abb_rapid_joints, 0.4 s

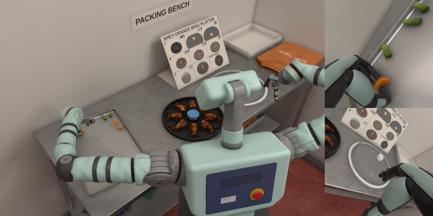R joints 49 131 -23 133 -92 57 -151, 423 -331 191, 0 0 -100, 100 0 0, 81, tips 13 -10 103, 18 89 104, 3 90 105. L joints 27 88 -15 87 94 -64 38, 536 542 2, -7 0 -100, -98 -19 7, 7, tips 15 -25 90, 15 -53 91, 5 -36 62. Torso joints 157. Base. Camera -511 337 1024, 74 -14 -66, -20 -98 -1
T_ROB_R: MoveAbsJ [49.2,131.5,-22.9,132.8,-92.2,57.1,-150.8], vmax, fine, tool0;
T_ROB_R: g_MoveTo 80.6;
T_ROB_R: Set_thumb [12.6,-10.3,103.3];
T_ROB_R: Set_index [17.8,89.0,104.3];
T_ROB_R: Set_middle [3.4,89.6,105.3];
T_ROB_L: MoveAbsJ [26.5,88.0,-15.4,87.1,93.8,-64.0,37.5], vmax, fine, tool0;
T_ROB_L: g_MoveTo 7.1;
T_ROB_L: Set_thumb [14.7,-25.2,90.2];
T_ROB_L: Set_index [15.0,-53.3,91.1];
T_ROB_L: Set_middle [5.1,-36.4,62.3];
Set_torso [156.9];
Set_base [0.0,0.0,0.0];

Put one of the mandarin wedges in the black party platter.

T_ROB_L: g_MoveTo 1.1;
T_ROB_L: Set_thumb [14.6,-28.0,90.3];
T_ROB_L: Set_index [15.0,-48.1,91.1];
T_ROB_L: Set_middle [4.9,-36.6,61.6];
